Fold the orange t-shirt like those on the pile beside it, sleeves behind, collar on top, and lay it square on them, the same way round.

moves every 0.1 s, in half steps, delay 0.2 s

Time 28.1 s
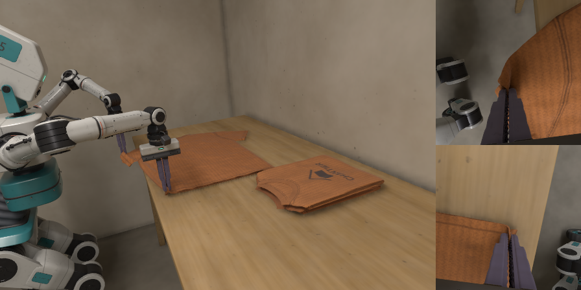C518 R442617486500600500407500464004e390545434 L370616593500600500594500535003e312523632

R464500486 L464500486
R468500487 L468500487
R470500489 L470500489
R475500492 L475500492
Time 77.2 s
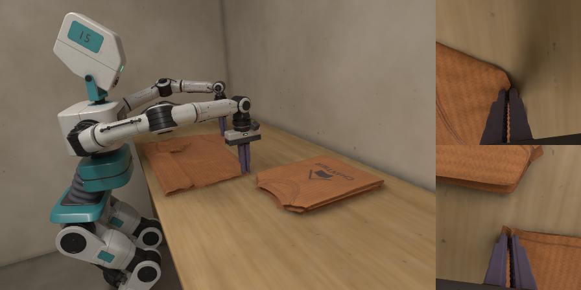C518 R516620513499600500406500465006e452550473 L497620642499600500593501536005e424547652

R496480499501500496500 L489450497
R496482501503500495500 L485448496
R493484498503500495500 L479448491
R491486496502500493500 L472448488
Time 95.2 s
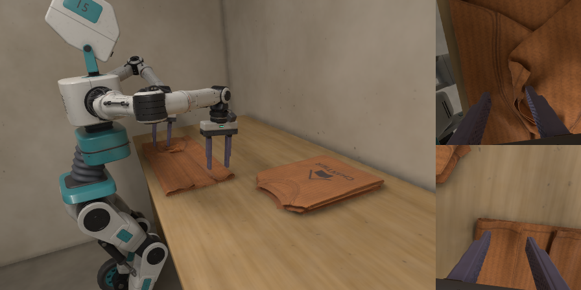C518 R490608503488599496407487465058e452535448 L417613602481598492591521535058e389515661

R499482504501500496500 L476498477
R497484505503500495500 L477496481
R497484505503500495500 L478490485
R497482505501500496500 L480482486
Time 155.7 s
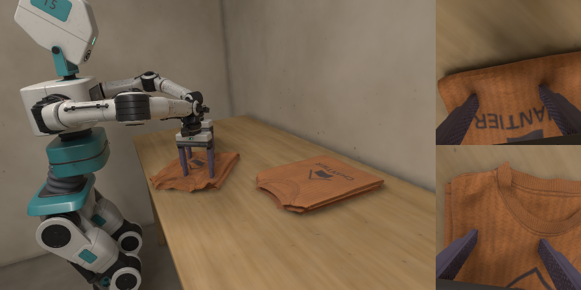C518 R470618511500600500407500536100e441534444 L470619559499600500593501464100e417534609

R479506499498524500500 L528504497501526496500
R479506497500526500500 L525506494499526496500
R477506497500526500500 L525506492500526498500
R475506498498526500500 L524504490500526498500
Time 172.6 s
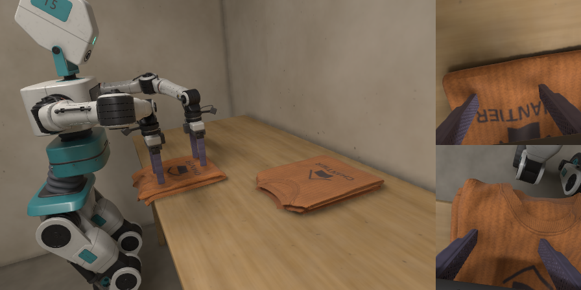C518 R433613504500600500465500594100e434532431 L470613537500600500535500406099e420533592

R514460499502476491500 L488466528501476494500
R518462498502476491500 L484466535501476494500
R522468499502476491500 L483468539500474492500
R523474501502474489500 L481474542502474491500
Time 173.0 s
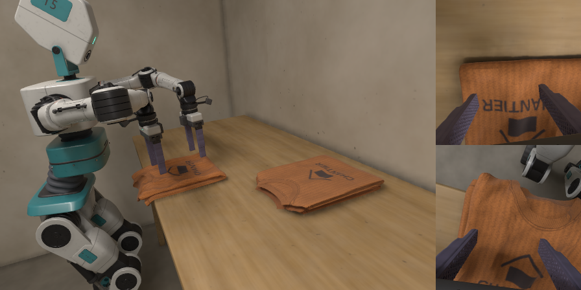C518 R435603504506600501451502587100e433527429 L468604540505600500549498413099e419527599

R521482503499474488500e496484499 L480478544502472493500
R517488504497476486500 L479482542500472492500
R516492506494478483500 L482488537497476488500
R516494508491478482500 L485494530494478485500
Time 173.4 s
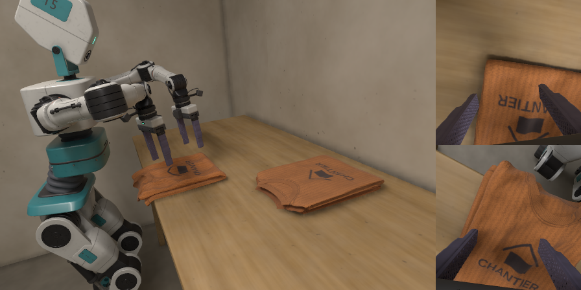C518 R440597504513599503436506576100e431525427 L464598549511599503565495424099e415521609

R516496508489478482500 L484494529494478483500
R517496510489478482500 L484494529491478482500
R515494511491480480500 L484494529491478482500
R515494511491478480500 L484496529491478482500
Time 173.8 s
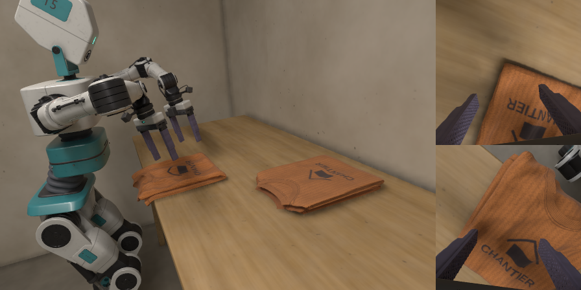C518 R443595506525597501425519563100e433522431 L461596557522598502577484438099e410517620

R515496511491478482500 L484496527491478482500e472486538
R515498513491478482500 L484496527491478482500e473486533
R513498513491478482500 L484496527491478482500
R514496515491478482500 L485498524491478482500
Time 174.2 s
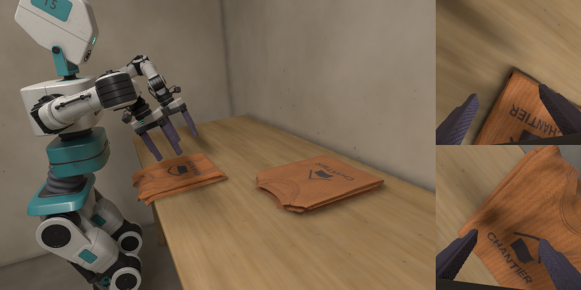C518 R446594508538593499420533550100e436521436 L458595562535594500582470451099e404514630

R514496517491478482500 L485498522491478482500
R512498516491478482500 L485498522491478482500
R512498516491480482500 L485498522493480481500
R512498518492480483500 L484498520493480481500
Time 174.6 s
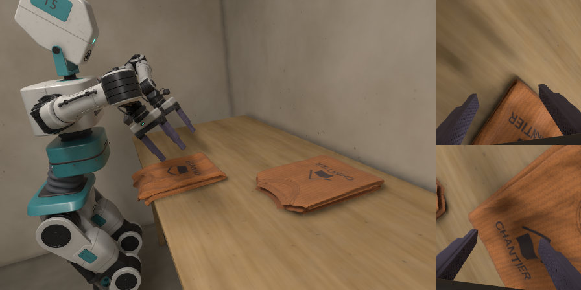C518 R450594512552585501419549532100e438519441 L454594568550587501583453469099e399513636

R511500520492480483500 L486498520491480482500
R511498520492480483500e507492527 L486498520492480483500
R511498520492480483500 L488500517492480483500
R511498520492482483500 L487500515494480483500
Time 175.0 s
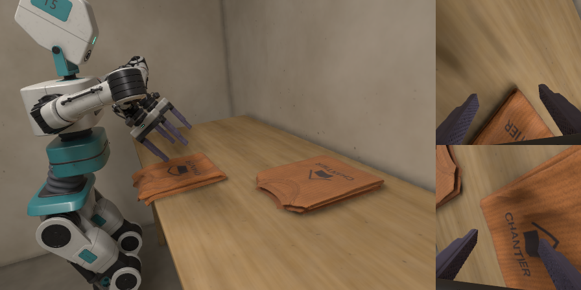C518 R453593515563578505423561516100e440519447 L451593573561579505578440485099e397516640

R511500520492482485500 L489498513494482483500
R511500520492482485500 L489498513492484483500
R509500520492484485500 L489500513492484485500
R507500521492484485500 L489500513495482487500e517512486
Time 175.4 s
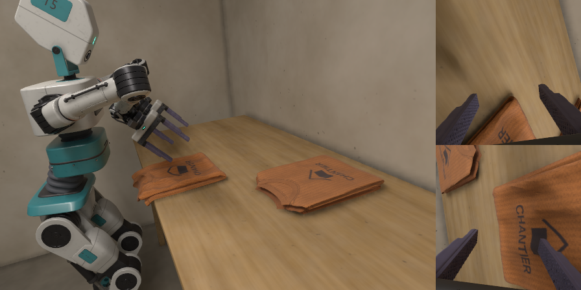C518 R455593519570571509429570503100e441518452 L448593576569572509572431498099e398519640

R505500521495484487500 L490502509495484487500e520512481
R504500516495486489500 L493502506495488489500
R502500510 L497502505499492494500
hold
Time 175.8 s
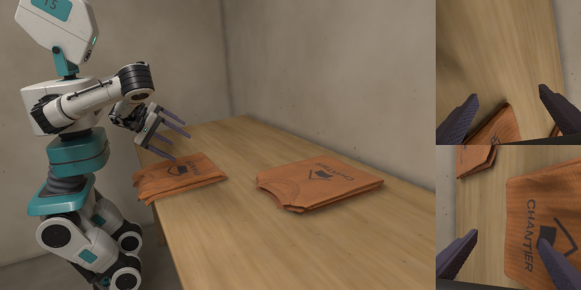C518 R457593524576564514437577490100e443518458 L446593578575564515563423510099e401522638

hold
hold
hold
hold
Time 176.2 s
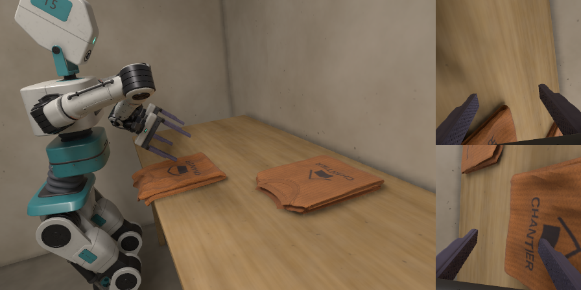C518 R457593526577561517441579486100e443518459 L445593579577561517560421514099e402524636

B500500504
B499500513
R500500500 B498500525
B497500537
B496500547
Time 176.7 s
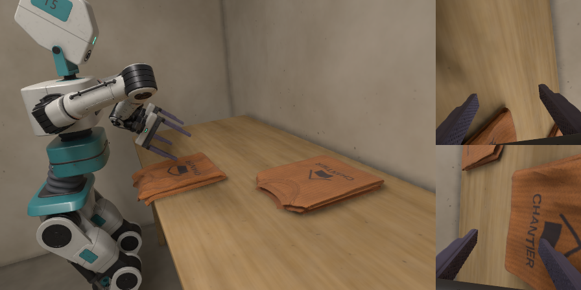C518 R457593528577561519441579485100e444518460 L443593582577561519559421516099e401524637

R500500502 B496500555
B495500562
R499500502 L500500502 B495499569
B494499574
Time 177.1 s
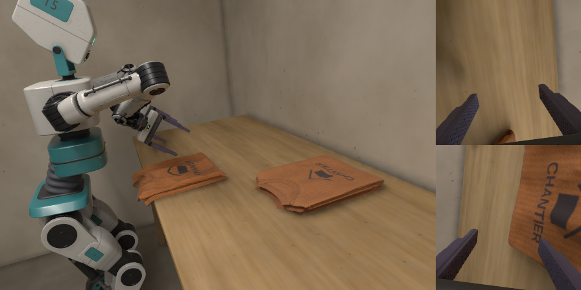C518 R454593545573561530444579476100e451518474 L433593596573561531556421524099e384524644

B494500577
B494500578
B494499578
B494499576
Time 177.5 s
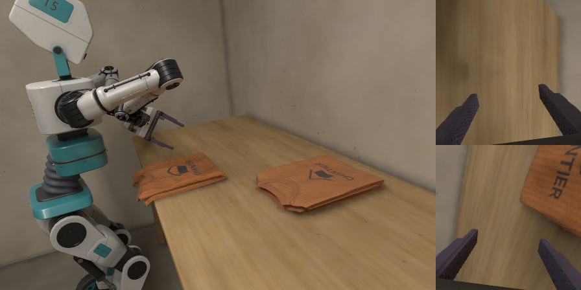C518 R445593569565561546451579464100e457519499 L413593613564561546549421536099e355524649

B495500572
B495500567
B496500560
B496500552
